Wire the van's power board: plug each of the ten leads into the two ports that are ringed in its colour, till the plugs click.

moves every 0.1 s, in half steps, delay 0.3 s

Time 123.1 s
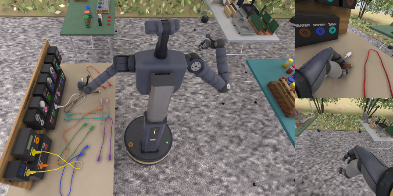C555 R618733543449585514526500596013t515527624i516567626m506543574r490540566l478539560e649739448 L377814502513571570598501481005t516468625i516441627m506457574r490459566l478461560e454752501

Li503514495m500500497r500500497
Lm500500497r500500497l500500498
Lm500500497l500500498
Lm500500497r500500497l500500498
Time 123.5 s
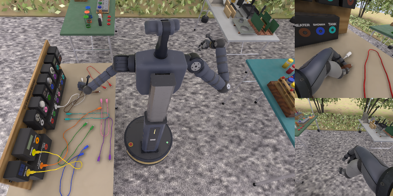C555 R618733543449585514526500596013t515527624i516567626m506543574r490540566l478539560e649739448 L377814502513571570598500481003t517468624i516443625m506456572r490459564l479460558e454752501

L500500502
L500490500m500500497r500499497l500499498
L500476500500498500500
L499448498500492500500t501489497i500511496m500500497r500499498l500499498
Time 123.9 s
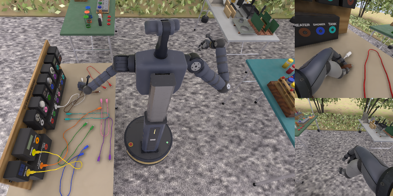C555 R618733543449585514526500596013t515527624i516567626m506543574r490540566l478539560e649739448 L377814502513571569598500481003t517468624i518443626m507456568r490459560l479460555e454752501

L499426494500484500500t502493498i499507498m500499498r500499498l500499498e511464540
L498422489500468500500r500499499e518448554
L497434485500454500500t502491497i501509497e527436558
L496446483498448500500t502489497i502511496e530432554
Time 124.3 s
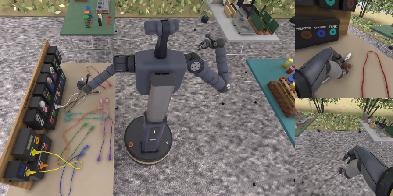C555 R618733543449585514526500596013t515527624i516567626m506543574r490540566l478539560e649739448 L377809501512571570599500483003t515467624i517443626m507456565r490458558l478459553e456750503

L494458480498448500500t502488497i502512496m500500499e527428552
L492468480498446500500t502486496i502513495r499499499e508412551
L491476479498446500500t502485495i502514495e500408545
L491484479498446500500t502484495e502420533
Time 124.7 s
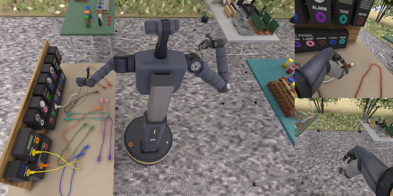C555 R618733543449585514526500596013t515527624i516567626m506543574r490540566l478539560e649739448 L375794498491571570599500513004t516468624i516443626m507455564r490458557l478458551e461737515

L489490479498446500500t502487496i502512496e505434524
L486494480498444500500t502486496i502514495e502438519
L484500482499444498500i503515494e499448514
L482504481499446498500t502485495e496462509
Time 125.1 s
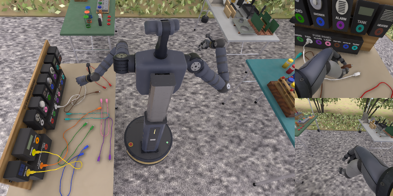C555 R618733543449585514526500596013t515527624i516567626m506543574r490540566l478539560e649739448 L373789493465572560586500550003t516467624i516443626m507455563r490457556l478458551e462720524

L480508481499446498500t501488496i502513495
L476512480499446498500t501489496i501511496
L472514481498446500500t501487496i501513496
L468518480499444498500t501489497i502511497
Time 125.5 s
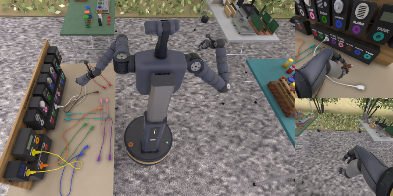C555 R618733543449585514526500596013t515527624i516567626m506543574r490540566l478539560e650739448 L369788489445573541560500580003t516467624i517443626m507455563r489457556l478458551e462709527

L465520481500446498500t501493498i501507498
L458524480500446498500i501508497m500500501r500500501
L451526480499450498500l501501501
L444522483499460498500m500500502
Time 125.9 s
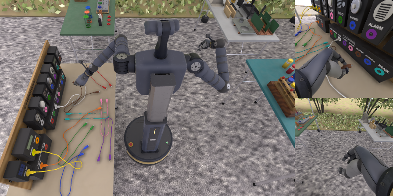C555 R618733543449585514526500596013t515527624i516567626m506543574r490540566l478539560e650739448 L363792484435574516524500597003t516467624i516442626m507455563r489457556l478458551e460711526

L444518485499470498500i501507498m500500501
L449512488500484498500r500501501e445526471
L461506493e466522478
L476502496m500500501e482512488
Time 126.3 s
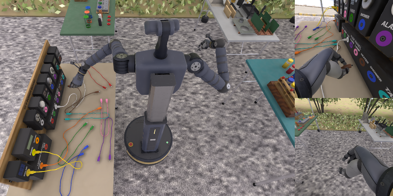C555 R618733543449585514526500596013t515527624i516567626m506543574r490540566l478539560e650739448 L353797479434575492489500599004t517468624i516442626m507455564r490457557l478459552e448719521

L490500500e491504494
Le496500499
hold
L500500498
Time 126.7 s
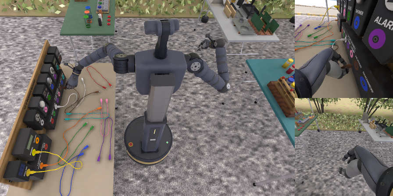C555 R618733543449585514526500596013t515527624i516567626m506543574r490540566l478539560e649739448 L344798477435575488481500598004t517467624i516442626m507455565r490458558l479459552e439723516

hold
L500500500
hold
L498500500
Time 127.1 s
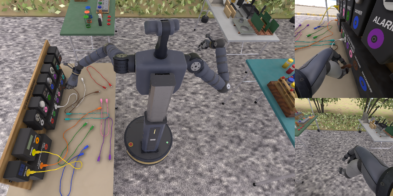C555 R618733543449585514526500596013t515527624i516567626m506543574r490540566l478539560e649739448 L344798477435575488482500598004t517467624i516442626m507455565r490458558l479459552e439723516

L495500497500508498500
L491502494501516496500
L489502495501514496500
L488500497
L486500499500498500500
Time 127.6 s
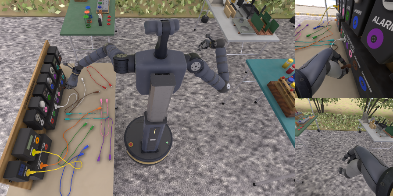C555 R618733543449585514526500596013t515527624i516567626m506543574r490540566l478539560e649739448 L343799477435575490484500599004t517467624i516442626m507455565r490458558l479459552e439723516

L488500499
L492500500500496500500
Lt501492498i502510497
Lt501491498i502511497m500500499r500499499
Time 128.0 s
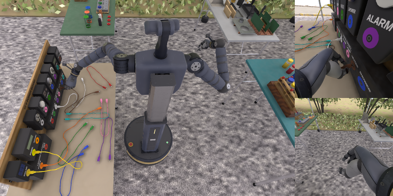C555 R618733543449585514526500596013t515527624i516567626m506543574r490540566l478539560e649739448 L341799476436577494490500599004t517467624i516442626m507455565r490458558l479459552e437722515

Lt502489497i502513496m500500498l500499499
Lt502485496i502516494
L496502501t504476491i505525488
L494502501500498500500t504470487i506530484
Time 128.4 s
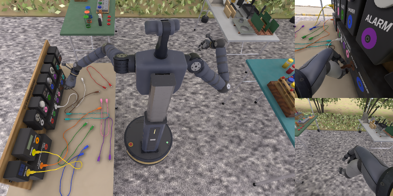C555 R618733543449585514526500596013t515527624i516567626m506543574r490540566l478539560e649739448 L340799476436577492487500599003t516467624i516442626m507455565r490458558l479459552e436723515

L491502502500496500500r500500499
L489502502500494500500t505469486i506530484
L487502501500492502500i506530485
L485502503500492502500
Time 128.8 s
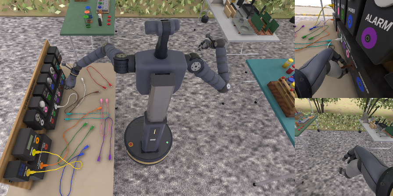C555 R618733543449585514526500596013t515527624i516567626m506543574r490540566l478539560e649739448 L340799476436577492487500599002t515467624i516444626m507455563r490457557l478458551e436723515

hold
hold
L488502499500500500500t507472487i507532483
hold
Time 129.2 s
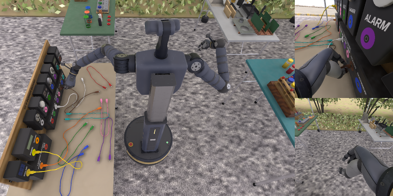C555 R619733543449585514526500596013t515527624i516567626m506543574r490540566l478539560e649739448 L339799477437576488481500598001t514465624i516443626m507455563r490457556l478458551e434724513

hold
L493500503t506478492i505525489
L497500503t502492498i502509497
L499500504t500501500i500499500
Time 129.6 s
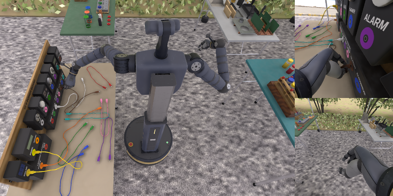C555 R619733543449585514526500596013t515527624i516567626m506543574r490540566l478539560e649739448 L339799476437577487480500598001t514465623i516443626m507455563r490457556l478458551e433724513

L501500502t499502500i500498500
Lt499503500i499497500
Lt499504499i499497499
Lt500507500i499492499m500500502r500501502l501502502
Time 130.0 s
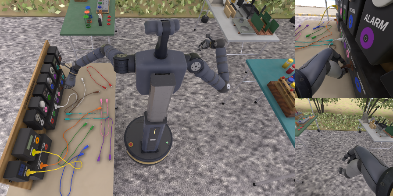C555 R618733543449585514526500596013t515527624i516567626m506543574r490540566l478539560e649739448 L339799477437577487480500598003t515466624i516441626m507455563r490457556l478458551e434724513

Lt501504500i500494499m500501507r500502506l501503503
Lm500501505r500501504l500502505
Lr500501503
Lm500501504r500500502l500500503
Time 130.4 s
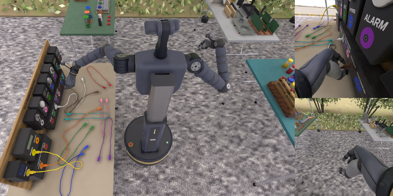C555 R618733543449585514526500596013t515527624i516567626m506543574r490540566l478539560e649739448 L340799477437576487481500598009t514471623i515437626m507455564r490458557l478459551e434724514

L502500500500500502500l501501502
L502502500499502506500r500500502l501501502
L501506502498504510500m499500502r500500502l501500502
L501508502499504512500m499499502r500500502
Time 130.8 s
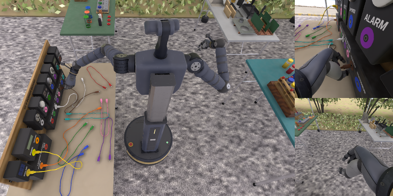C555 R618733543449585514526500596013t515527624i516567626m506543574r490540566l478539560e649739448 L340799477437576487481500598013t515473624i515433625m507457569r490459562l478461556e434724514

L500508502500502510500r500500502
L500506500500502508500
Ll500500501
hold
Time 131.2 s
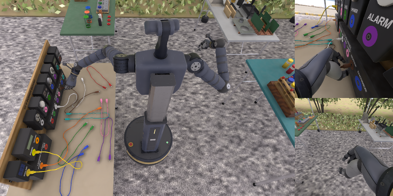C555 R618733543449585514526500596013t515527624i516567626m506543574r490540566l478539560e649739448 L340800477432572488483500598013t515473624i515433625m506458573r490459564l479461559e437727514

Lr500500501
Lt500497500i500504500
hold
Li500504500
Lt500497501i500504500
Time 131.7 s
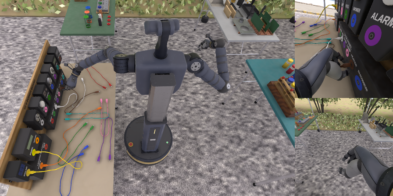C555 R618733543449585514526500596013t515527624i516567626m506543574r490540566l478539560e649739448 L340800477429570489484499599013t515473624i515433625m506457574r490459566l479461560e439729513

Li500504500
Lt500497500i500504500
Lt500495500i499500500
Lt500495500i500499500
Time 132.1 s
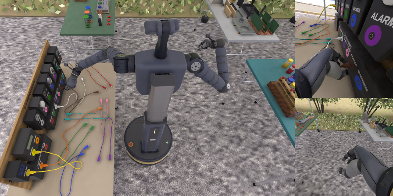C555 R618733543449585514526500596013t515527624i516567626m506543574r490540566l478539560e649739448 L340800477429570489484499599008t515470624i516437625m506457574r490459566l479461560e439729513

Lt500500499i500502500
Lt500496498i501509498m500500499r500500499l500499499
Lt501491497i502514496m500500497r500500497l501500497
Lt502487496i503516495
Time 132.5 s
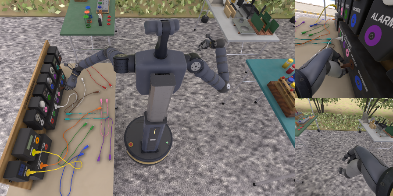C555 R618733543449585514526500596013t515527624i516567626m506543574r490540566l478539560e649739448 L340800477429570489483499599004t515467625i515438626m506457574r490459566l479461560e439729513

Li502514495m500500497r500500497l501500497
Lt501486496i502514495m500500497r500500497l501500497
Lm500500497
Lm500500497r500500497l500500498
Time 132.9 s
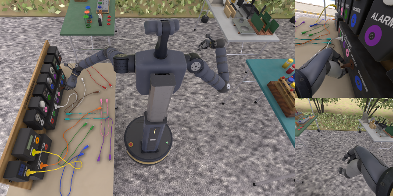C555 R618733543449585514526500596013t515527624i516567626m506543574r490540566l478539560e649739448 L340800477429570489483499599002t515466624i516441625m506456572r490459564l479461558e439729513

Lm500500497r500500497l500500498
L498500500500498500500t502479492i504522491m500500497l500499498
L497498497500496500500t504471487i506529486m500500497r500499498
L495498497500494500500m500500497r500499498l500499499
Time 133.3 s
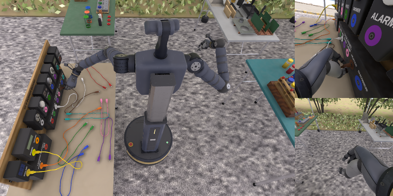C555 R618733543449585514526500596013t515527624i516567626m506543574r490540566l478539560e649739448 L340800477429570489483499599002t515465624i516441625m506456568r490460560l479461554e439729513

L492498498500492500500t504471487i506530485l500499499
L490498500498492501500m500499498r499499498l500499499
L486500499498492501500l500499499
L486500499500492500500
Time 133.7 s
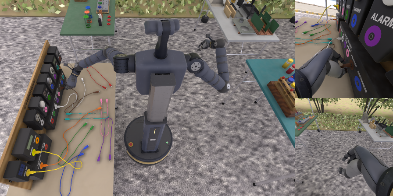C555 R618733543449585514526500596013t515527624i516567626m506543574r490540566l478539560e649739448 L339800477430570486480499598001t514464624i516441625m506456565r490459558l479460552e438729513

hold
hold
Lt509472487r500499499
hold
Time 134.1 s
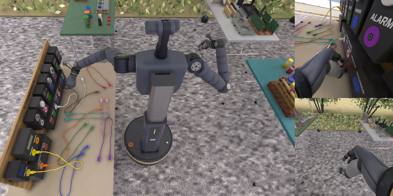C555 R619733543449585514526500596013t515527624i516567626m506543574r490540566l478539560e649739448 L339800477431570482474500597001t512464623i516441625m506455563r490458556l478459551e435730511

L486500499500498502500
L480500499500494502500
L476500498500490500500
L472500497500488500500
L469502499500488502500t507473488
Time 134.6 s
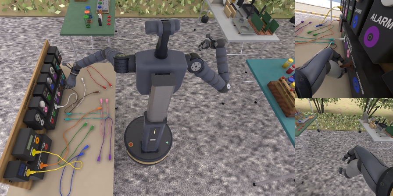C555 R619733543449585514526500596013t515527624i516567626m506543574r490540566l478539560e649739448 L339800477431570481473500596001t512464623i516440625m506455563r490457556l478459551e435729511

L466502498500488502500
L471502499500490500500
hold
hold
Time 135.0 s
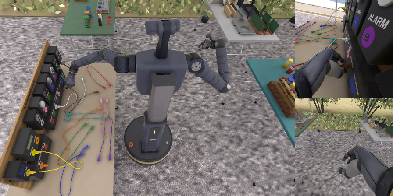C555 R619733543449585514526500596013t515527624i516567626m506543574r490540566l478539560e649739448 L337800477433570475465500594000t510462622i515439626m506455563r490457556l478459551e429730507

hold
L484502496
L493500496t508482493i505526490
L497500495500500500500t502494498i501509498
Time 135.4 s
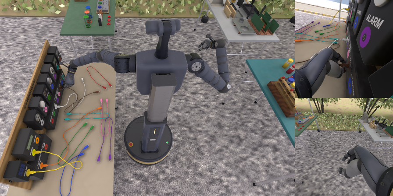C555 R619733543449585514526500596013t515527624i516567626m506543574r490540566l478539560e649739448 L336799478435570471459500591000t508459621i515437626m506455563r490457556l478459551e425730504

L499498496t499500500i500499500
L501498496t500501500i500498500
Lt500502500i500496500
Lt501503499i500496499
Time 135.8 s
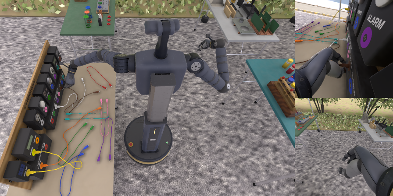C555 R618733543449585514526500596013t515527624i516567626m506543574r490540566l478539560e649739448 L337799478435570471460500592000t509461622i515437626m506455563r490457556l478459551e427729506

Lt504508501m500502503r500500503l500500503
Lt507510502m500501504r500501504l500501503
Lt507508502i500501500m500501508r500502507l501502506
L505494503t504504501i500501500r500501504
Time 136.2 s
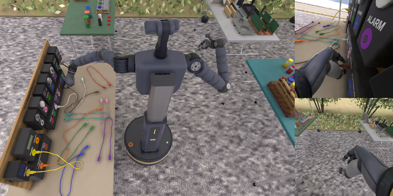C555 R618733543449585514526500596013t515527624i516567626m506543574r490540566l478539560e649739448 L337799477435570471460500591006t508465622i515433626m506455563r490457556l478459551e427729506

L514488511501500502500m500500503r500499504l500500503
L529472536503502505500m500500502r500500502l500500502
L541458559506504510500m500500502r500500502l500500502
L549448581509504514500
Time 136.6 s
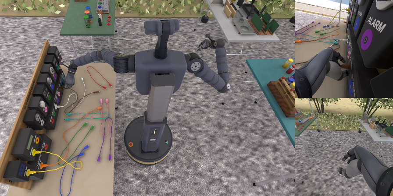C555 R618733543449585514526500596013t515527624i516567626m506543574r490540566l478539560e649739448 L338798477435570471459500591014t515473624i515432625m506457571r490459562l479461557e428729507

L549444596512504519500m500500502r500501501
L543444605515506524500r500501501
L535444605516506526500m500499502
L526442605518506529500r500500501
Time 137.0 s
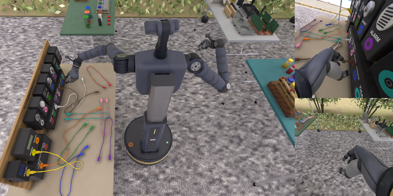C555 R618733543449585514526500596013t515527624i516567626m506543574r490540566l478539560e649739448 L346789491429566477462492592014t515474624i515433625m506457572r490459565l478461559e439723516

L520440607521506532500
L515440608525506535500e542482512
L510436605528506538500e535482510
L506428598529504542500e529474509
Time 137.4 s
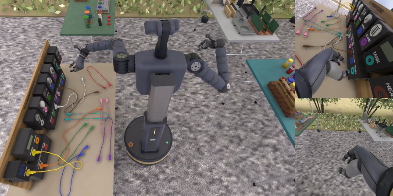C555 R618733543449585514526500596013t515527624i516567626m506543574r490540566l478539560e649739448 L352778511417555486469476592014t515474624i515433625m506456574r490460565l478461559e454717523

L505424592533504545500e522462511
L501422581534506545500e520462511
L494420568536506546500e515472508
L487422554536506546500e509484504
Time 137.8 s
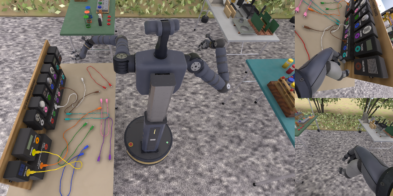C555 R618733543449585514526500596013t515527624i516567626m506543574r490540566l478539560e649739448 L354763534405531498482452586014t515474624i515433625m506456575r490459566l478461559e461713526

L482426543536506546500e506504499
L476432531534508547500e505524495
L474434523532512547500
L472438516532516547500
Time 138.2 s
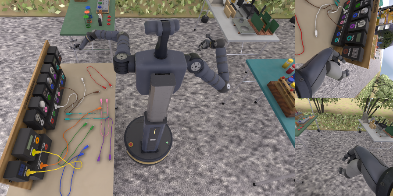C555 R618733543449585514526500596013t515527624i516567626m506543574r490540566l478539560e650739448 L352743551400493506509427568014t515474624i515433625m506456575r490459566l478461559e464706528

L471438510530518546500
L472442506526522547500
L478446505522528546500e484592463
L489454510516534545500
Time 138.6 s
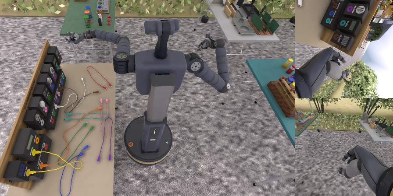C555 R618733543449585514526500596013t515527624i516567626m506543574r490540566l478539560e649739448 L346727556410458509541422547014t515474624i515433625m506456575r490459566l478461559e465713526

L500462516508540543500
L515472524501544539500
L528486529494546534500
L543502535485548529500
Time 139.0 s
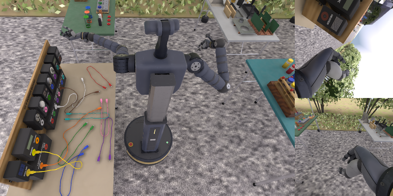C555 R618733543449585514526500596013t515527624i516567626m506543574r490540566l478539560e649739448 L343715558431430518572435524014t515474624i515433625m506456575r490459566l478461559e462730519

L555516538478548525500
L569534539470546522500
L576550536467544519500
L579568529461540515500
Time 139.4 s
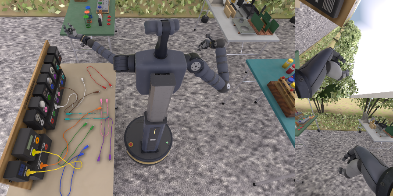C555 R618733543449585514526500596013t515527624i516567626m506543574r490540566l478539560e649739448 L350712565456419538588453502014t515474624i515433625m506456575r490459566l478461559e457749504

L577580520456538512500
L573590511455532510500
L567596502453528509500
L558602489453522509500
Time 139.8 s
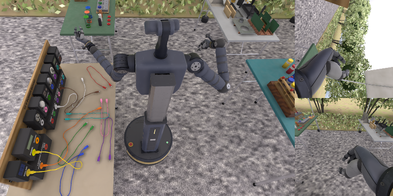C555 R618733543449585514526500596013t515527624i516567626m506543574r490540566l478539560e649739448 L369725575486430570591463481014t515474624i515433625m506456575r490459566l478461559e452763483

L551606477451518509500
L543608467451514509500
L533604456451510509500e495506427
L523604446451504509500e502506433
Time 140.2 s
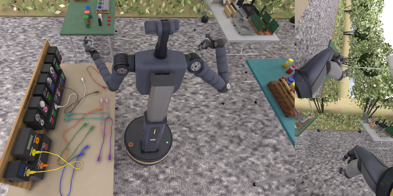C555 R618733543449585514526500596013t515527624i516567626m506543574r490540566l478539560e649739448 L382744576502454589589460477014t515474624i515433625m506456575r490459566l478461559e447769463

L515602438450500511500e510504441
L503596429450496511500e519504447
L492588420452494511500
L483580414454490512500
